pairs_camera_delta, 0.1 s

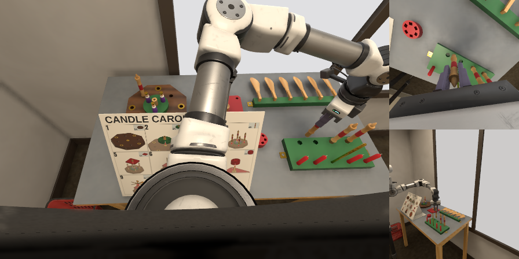R 410 -29 598, 1 49 87, 72 -61 34, 19. Base. Head -2 60. Camera 652, 0 -50 -87

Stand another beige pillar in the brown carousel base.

position x=-62 y=-19 z=+6 rotation rx=-0.2 ry=-0.2 rz=+0.1 grip=-19 | base forward=+0 left=+0 turn_left=+0.0
